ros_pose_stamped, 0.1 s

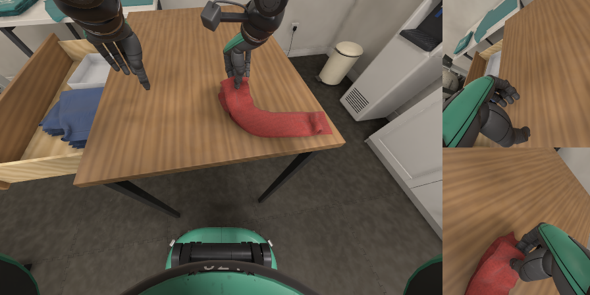R 549 -39 903, -17 -8 -98, 89 42 -19, 0, tips 13 43 122, 17 59 125, 3 57 125, -13 53 121, -27 55 109. L 503 185 962, 1 0 -100, -87 -50 -1, 52, tips 15 -13 124, 21 -80 125, 4 -80 125, -12 -81 122, -28 -83 109. Base. Head 0 46. Camera 177 0 1185, 51 0 -86, 0 -100 0
right_pose: {position: {x: 0.5492, y: -0.0395, z: 0.9031}, orientation: {x: -0.534, y: -0.840, z: 0.080, w: 0.051}}
right_gripper: {position: 0.0000}
right_thumb: {thumb_x: 0.0135, thumb_y: 0.0429, thumb_z: 0.1225}
right_index: {index_x: 0.0174, index_y: 0.0585, index_z: 0.1247}
right_middle: {middle_x: 0.0030, middle_y: 0.0569, middle_z: 0.1247}
right_ring: {ring_x: -0.0129, ring_y: 0.0534, ring_z: 0.1214}
right_little: {little_x: -0.0272, little_y: 0.0552, little_z: 0.1095}
left_pose: {position: {x: 0.5031, y: 0.1848, z: 0.9622}, orientation: {x: -0.865, y: 0.502, z: -0.004, w: 0.001}}
left_gripper: {position: 0.0517}
left_thumb: {thumb_x: 0.0147, thumb_y: -0.0133, thumb_z: 0.1242}
left_index: {index_x: 0.0210, index_y: -0.0802, index_z: 0.1252}
left_middle: {middle_x: 0.0044, middle_y: -0.0798, middle_z: 0.1252}
left_ring: {ring_x: -0.0123, ring_y: -0.0810, ring_z: 0.1220}
left_little: {little_x: -0.0278, little_y: -0.0826, little_z: 0.1088}
base: {forward: 0.0000, left: 0.0000, turn_left: 0.000}
head: {pan: 0.001, tilt: 0.801}

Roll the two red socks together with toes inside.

right_pose: {position: {x: 0.5543, y: -0.0378, z: 0.8935}, orientation: {x: -0.572, y: -0.818, z: 0.050, w: 0.035}}
right_thumb: {thumb_x: 0.0208, thumb_y: 0.0776, thumb_z: 0.1015}
right_index: {index_x: 0.0199, index_y: 0.0371, index_z: 0.1150}
right_middle: {middle_x: 0.0043, middle_y: 0.0467, middle_z: 0.1197}
right_ring: {ring_x: -0.0129, ring_y: 0.0533, ring_z: 0.1214}
right_little: {little_x: -0.0272, little_y: 0.0551, little_z: 0.1095}
left_pose: {position: {x: 0.5031, y: 0.1847, z: 0.9622}, orientation: {x: -0.865, y: 0.502, z: -0.004, w: 0.001}}
left_thumb: {thumb_x: 0.0146, thumb_y: -0.0127, thumb_z: 0.1242}
left_index: {index_x: 0.0209, index_y: -0.0799, index_z: 0.1251}
left_middle: {middle_x: 0.0044, middle_y: -0.0799, middle_z: 0.1251}
left_ring: {ring_x: -0.0123, ring_y: -0.0812, ring_z: 0.1220}
left_little: {little_x: -0.0277, little_y: -0.0827, little_z: 0.1088}
base: {forward: 0.0000, left: 0.0002, turn_left: 0.000}
head: {pan: 0.001, tilt: 0.799}
